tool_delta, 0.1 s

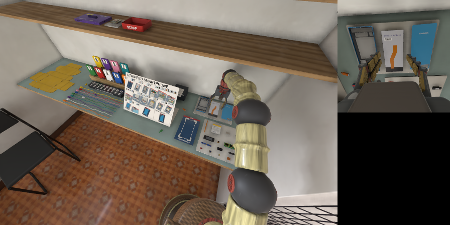R 373 750 642, -1 100 0, 92 1 -39, 82. Camera 1609, 0 79 61, 100 0 0

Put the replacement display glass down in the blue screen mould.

R499500503500501500500
